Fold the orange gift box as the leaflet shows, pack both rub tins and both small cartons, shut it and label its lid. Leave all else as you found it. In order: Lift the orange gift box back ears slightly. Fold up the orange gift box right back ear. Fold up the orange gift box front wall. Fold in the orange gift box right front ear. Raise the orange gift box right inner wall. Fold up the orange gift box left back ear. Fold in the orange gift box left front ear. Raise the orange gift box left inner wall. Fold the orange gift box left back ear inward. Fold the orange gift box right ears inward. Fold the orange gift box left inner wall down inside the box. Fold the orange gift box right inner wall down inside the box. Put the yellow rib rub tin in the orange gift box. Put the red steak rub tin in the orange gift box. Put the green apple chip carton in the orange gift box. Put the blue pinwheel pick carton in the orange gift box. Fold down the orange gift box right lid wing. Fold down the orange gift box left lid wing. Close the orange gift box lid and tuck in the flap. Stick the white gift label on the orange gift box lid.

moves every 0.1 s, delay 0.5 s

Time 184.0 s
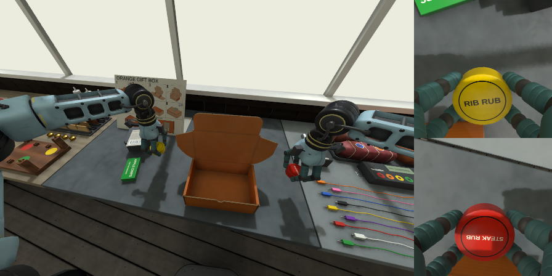C543 R576601313500600501503501400042t519473630i519531631m481528631r481476631e620538252 L450603341500600501517499598038t519527630i519472631m481472631r481527631e398538287 E506543

R433501515500506501500 L523496477499499500500e508491506
R436503514500506501500 L530498485499499500500e516489514
R441508513500505501500 L534498491499499500500
R455519509501504501500 L536499495
R471532506 L538499497500498499500
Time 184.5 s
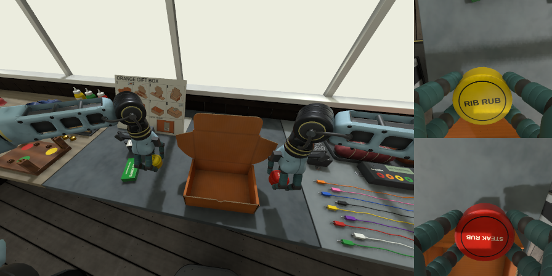C543 R553600308501600500495500400042t519473630i519531631m481528631r481476631e612531262 L454600321500600501516499599038t519527630i519472631m481472631r481527631e390538278 E506543

R486543502 L538499498
R495549500 L538499498
R498549499 L538499497500499500500
R500545499 L536500498500499500500
R500536499 L526499498
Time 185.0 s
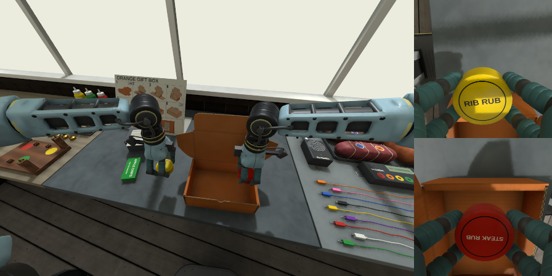C543 R533603313501600499488499401042t519473630i519531631m481528631r481476631e598528276 L466600317499600500515500599038t519527630i519472631m481472631r481527631e397535283 E506543

R500526499
R500515498
hold
hold
hold
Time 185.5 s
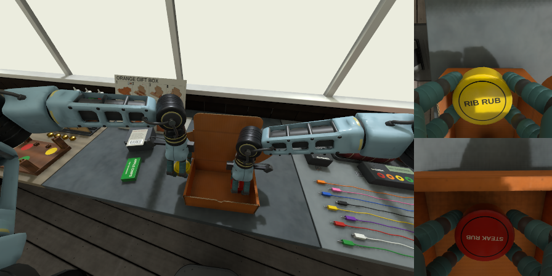C543 R530624313500600500488500401042t519473630i519531631m481528631r481476631e592537282 L482600317499600500513500599038t519527630i519472631m481472631r481527631e410532293 E506543

hold
hold
Ri501483496m501484495r501515496
R500500500 L500500500
hold
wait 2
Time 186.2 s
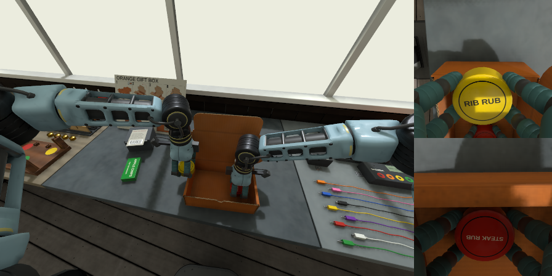C543 R530628313500600500488500401041t519473630i519531631m481528631r481476631e592539283 L483600317500600500513500599038t519527630i519472631m481472631r481527631e411532293 E506543

hold
Rt500507498i501487497m501488497r501511497
Rt500502499i500496499m500496499r500504499
Rt500499500i500501500m500501500r500499500
Rt500497500i500503500m500503500r500497500
Rt500495500i500505500m500505500r500495500
Rt500483500i500517500m500517500r500479500
Rt500484500i500516500m500516500r500480500
Ri500509500r500486500
Ri500502500m500505500
Rt499499501i500499500
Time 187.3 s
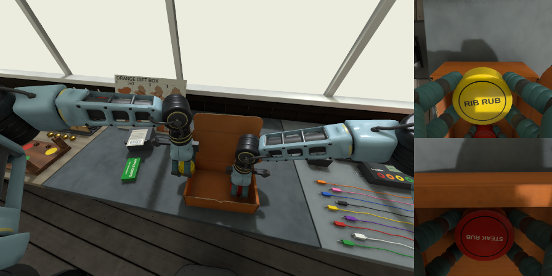C543 R530628314500600500488500401046t519471630i519533631m481530631r481474631e592539283 L483600317500600500513500599038t519527630i519472631m481472631r481527631e411532293 E506543

hold
Lt499490498i501517495m501517496r501485496
R501496499t500501500e498496500
R501476499
R501454499
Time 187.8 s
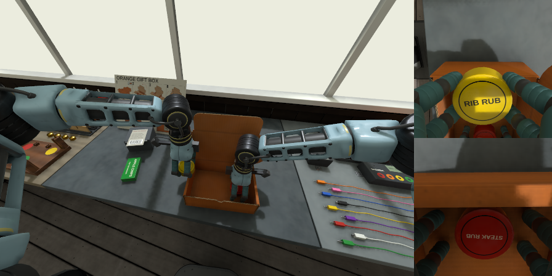C543 R530628314500600500488500401077t518453631i519547631m481546631r481454631e592539283 L483600317500600500513500599038t519527630i519472631m481472631r481527631e411532293 E506543

R502438499
R506435498
R519446494499501500500
R534461491499503500500 L503499499
R551477487499504500500 L519499498
R562488484499504500500e545503457 L537499496e533494513
R569494482499504500500 L551499495e546495517
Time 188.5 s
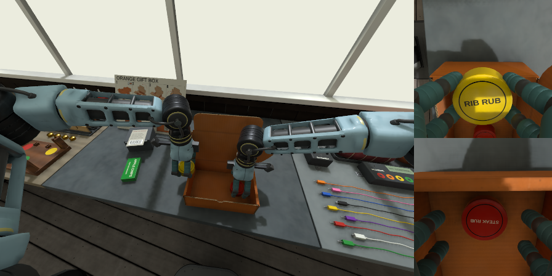C543 R531614314500600501488501401076t518454631i519546631m481546631r481454631e595531279 L483600317500600500513500599038t518527631i519472631m481472631r481527631e411532293 E506543

R572496482500505499500 L557499495e552495516
R570497485500506499500 L558500495
R566498491500507500500 L557500494
R559499504500510501500 L556500494
R553501518501514502500e513521480 L556500495
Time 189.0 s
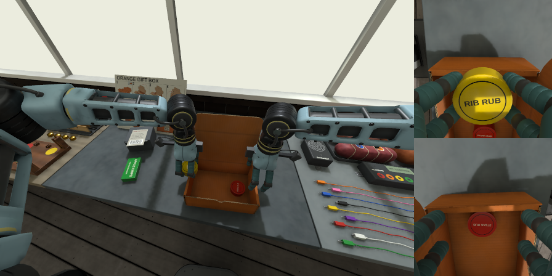C543 R547601310499600500484500401076t518454631i519546631m481546631r481454631e611530264 L490600317500600500512500599038t518527631i519472631m481472631r481527631e420531297 E506543

R546503535502518502500 L553502495
R540504547503521503500 L549506496
R534505556503523504500 L537514497
R528505560504524504500 L525524498
R521506563504525504500 L512534498
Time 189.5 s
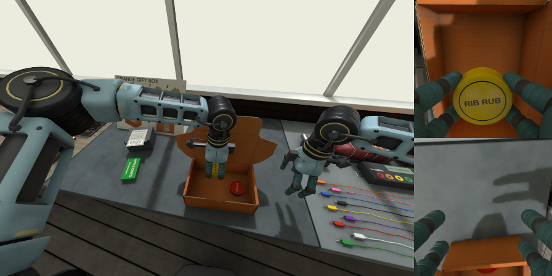C543 R572600306498600501476500403076t518454631i519546631m481546631r481454631e622537248 L510600315499600500513500599038t518527631i519472631m481472631r481527631e437531301 E506543

R515507564504525504500 L504540499
R510507565504525504500 L500540499
R506507564504524504500 L499536499
R504507556504521503500 L499529499
R502506543504517502500 L499521498
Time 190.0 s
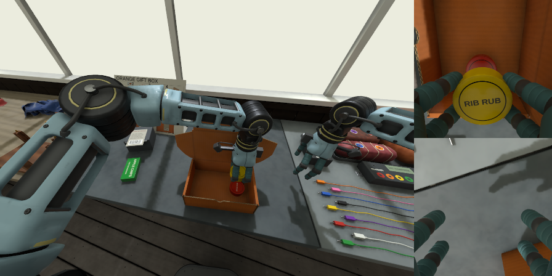C543 R589602327493600505447500415076t518454631i519546631m481546631r481454631e619539255 L529605314499600500513500599038t518527631i519472631m481472631r481527631e456536301 E506543

R501504526 L498513499
hold
R499500504501502500500
R499499500
hold
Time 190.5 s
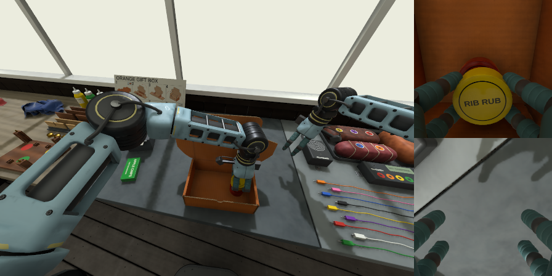C543 R593604350489599510424499435076t518454631i519546631m481546631r481454631e610541269 L530619314500600500513500599038t518527631i519472631m481472631r481527631e458542302 E506543

hold
hold
hold
hold
hold
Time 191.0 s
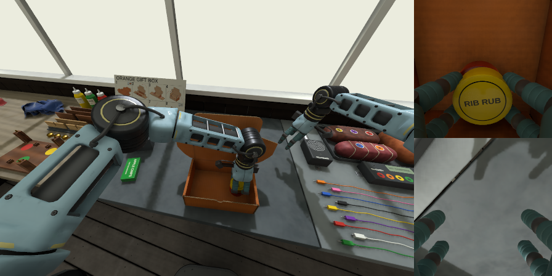C543 R593606357489598514419499442076t518454631i519546631m481546631r481454631e606542274 L530623314500600500513500599038t518527631i519472631m481472631r481527631e458543302 E506543

L498499499t500495499i501508498m501509498r501492498
Lt501500500i500499500m500499500r500499500
Lt500502500i500498500m500498500r500502500
Lt500504500i500496500m500496500r500504500
Lt499511500i500490500m500490500r500511500
Lt499525500i500476500m500476500r500525500
Lt500520500i500481500m500481500r500520500
Lt500511500i500488500
hold
Lm500499500r500501500
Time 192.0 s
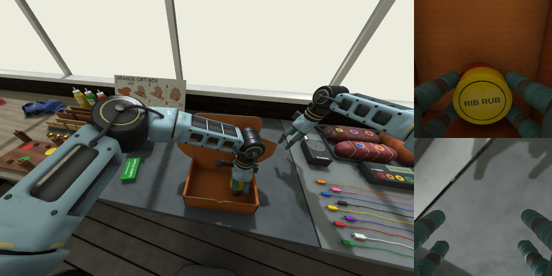C543 R594606357490598514419499442076t518454631i519546631m481546631r481454631e606542274 L530623314500600500513500599046t519530631i519468631m481468631r481530631e458543302 E506543

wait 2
L499488499
L499466499
L496448499
L491441499500502500500
L478450499500506500500e475473497
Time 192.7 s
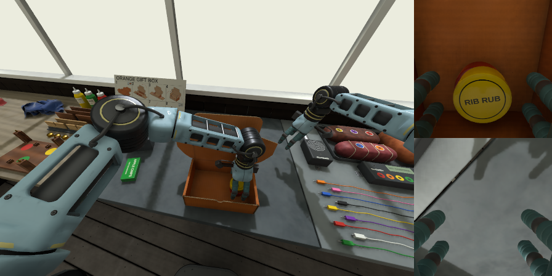C543 R594606357490598514419499442076t518454631i519546631m481546631r481454631e606542274 L530623314500600500513500599087t518551631i519448631m481448631r481551631e458543302 E506543

L461466500500512500500
L444481502500517500500
R498499499 L434491502499520500500
L429496502499521500500
L428498502500522501500
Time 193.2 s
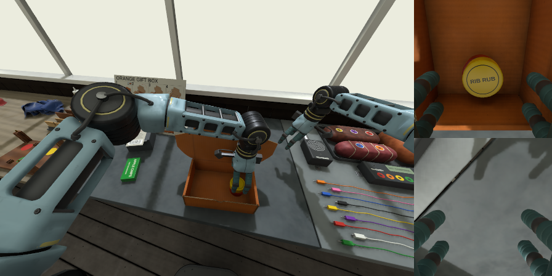C543 R594606357489598514419499442076t518454631i519546631m481546631r481454631e606542274 L529607314500600500514500599087t518551631i519448631m481449631r481551631e455537301 E506543

L427499502500522501500
L427499502500522501500
L427499501499522501500
L427499502499522501500e441510470
L427499502500522501500e444511465
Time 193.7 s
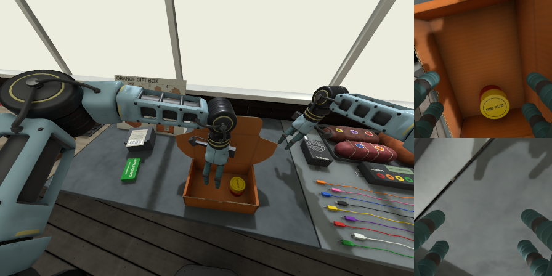C543 R594606357490598514419499442076t518454631i519546631m481546631r481454631e606543273 L503601315501600500540499592087t518551631i519448631m481449631r481551631e429532300 E506543

L428500503500522501500e448513462
L429501507500522501500
L432503513500522501500
L434505520500522501500
L437508528500523501500
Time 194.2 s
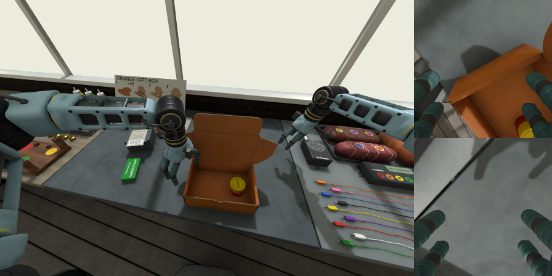C543 R594606357489598514419499442076t518454631i519546631m481546631r481454631e606543274 L477600316501600500563499577087t518551631i519448631m481449631r481551631e407534292 E506543

L440509534500523501500
L441510538500523502500
L441510540500522502500e497505497
L441510541501522501500e500503501
L446510537501520501500
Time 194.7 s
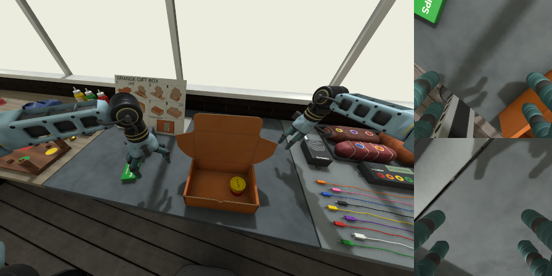C543 R594606357490598514419500442076t518454631i519546631m481546631r481454631e606543274 L447601323502600500586498552087t518551631i519448631m481449631r481551631e387542275 E506543

L455509530501517501500
L468506521501512501500
L482503512
L492501504501503501500
L498500500
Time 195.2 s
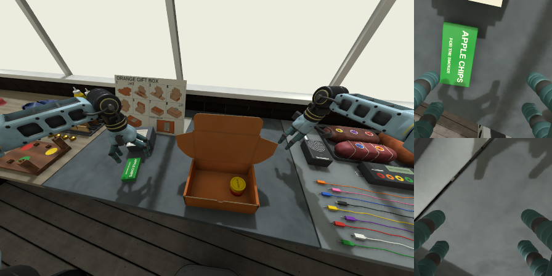C543 R594606357490598514419500442076t518454631i519546631m481546631r481454631e606543274 L426604337501600499597499525087t518551631i519448631m481449631r481551631e385545272 E506543

hold
hold
hold
hold
L502500499
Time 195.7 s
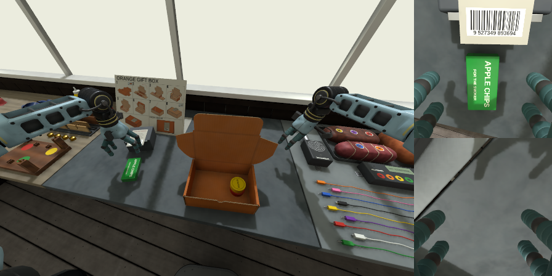C543 R594606357490599514419500442076t518454631i519546631m481546631r481454631e606543274 L416607344501600500599499512087t518551631i519448631m481449631r481551631e385546274 E506543

hold
hold
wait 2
L501510491t500495500i500504500m500505500r500495500
L502521483
L503530475i500505500m500505500r500495500
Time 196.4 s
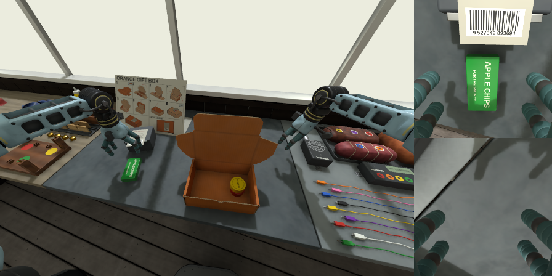C543 R594606357490599514419500442076t518454631i519546631m481546631r481454631e606543274 L416607344500600500599500512087t518551631i519448631m481449631r481551631e385546274 E506543

L503533474t500495500i500505500m500505500r500495500
L502536480t500495500i500505500m500505500r500495500
L501538489t500495500i500505500m500505500r500495500
L501534496t500495500i500505500m500505500r500495500
L500528499t500495500i500505500m500505500r500495500
L500519499t500495500i500505500m500505500r500495500
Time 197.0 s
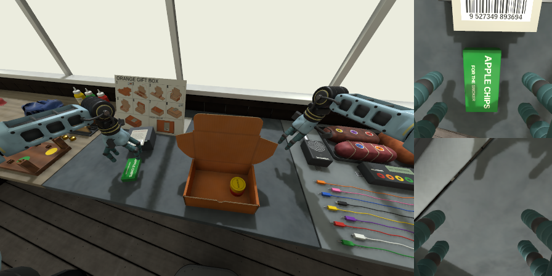C543 R594606357490599514419500442076t518454631i519546631m481546631r481454631e606543274 L417615338500600500599500512076t518546631i519453631m481454631r481546631e383549270 E506543

L500512499t500495500i500505500m500505500r500495500
Lt500495500i500505500m500505500r500495500
L500502499t500495500i500505500m500505500r500495500
Lt500495500i500505500m500505500r500495500
Lt500501500i500500499m500500499r500495500
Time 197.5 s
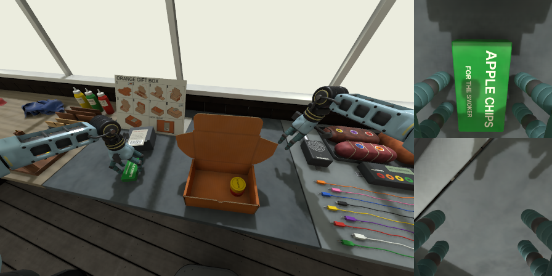C543 R594606357490599514419500442076t518454631i519546631m481546631r481454631e606543274 L417628336500600500599500512061t518538631i519460631m481461631r481539631e383552270 E506543

Lt500497499i500505499m500505499
Lt500493499i500510499m500511499r500491499
Lt500490498i500515498m500515498r500487497
hold
hold
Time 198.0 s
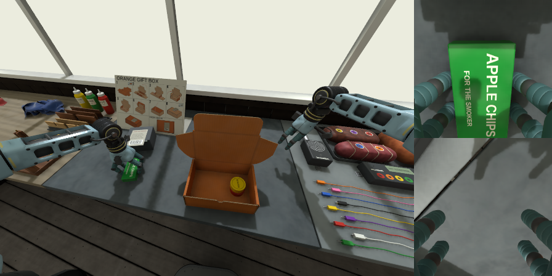C543 R594606357490599514419500442076t518454631i519546631m481546631r481454631e606543274 L417630336500600500599500512053t518533631i519464631m481465631r481534631e383552271 E506543

L500498499
L500492499m500514498r500488498
L500483499
L501469498e499492497
L501461498e499490497
L501467498e500491499
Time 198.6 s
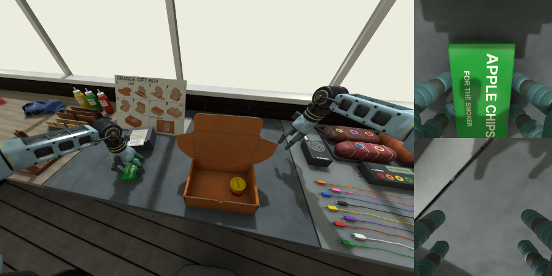C543 R594606357490599514419500442076t518454631i519546631m481546631r481454631e606543274 L417630336500600500599500512050t518532631i519466631m481466631r481532631e383552271 E506543

L500480499
hold
hold
hold
hold
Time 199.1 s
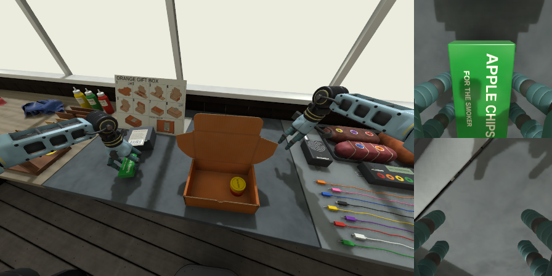C543 R594606357490599514419500442076t518454631i519546631m481546631r481454631e606543274 L417620336500600500599500512050t518532631i519466631m481466631r481532631e382550269 E506543

L508492493500498501500
L516483488500494501500
L528473480500489501500
L536467475500485500500
L542470474500482500500
L545477476500479500500
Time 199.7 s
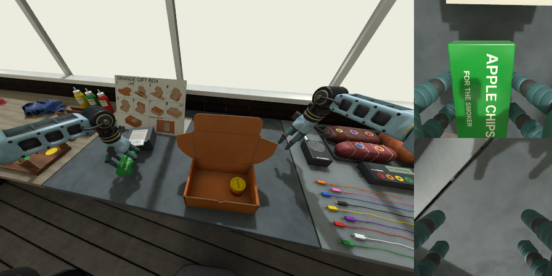C543 R594606357490599514419500442076t518454631i519546631m481546631r481454631e606543274 L417617336500600500599500512050t518532631i519466631m481466631r481532631e382549268 E506543

L546484479499477500500
L546489480499475499500e513487518
L546491481499475499500
L546492481500475499500
L547492482500475500500
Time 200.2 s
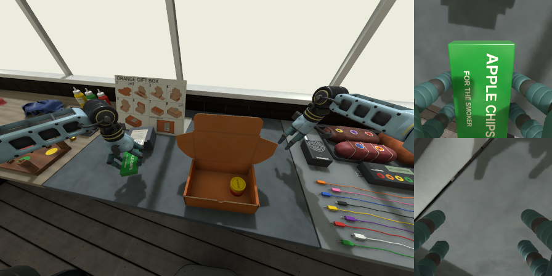C543 R594606357490599514419500442076t518454631i519546631m481546631r481454631e606543274 L428608329499600501596500527050t518532631i519466631m481466631r481532631e382548268 E506543

L549493484500475500500
L553495487500475499500
L556497490500475499500e537485533
L560498493500474499500e543484534
L563499495500474499500e550484534
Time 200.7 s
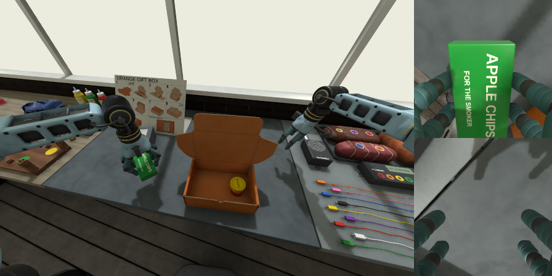C543 R594606357490599514419500442076t518454631i519546631m481546631r481454631e606543274 L446602321499600500582501557050t518532631i519466631m481466631r481532631e386543274 E506543

L565500497500475499500
L565501497500475499500
L564502498500475499500
L561505498500476499500
L550515498501481499500
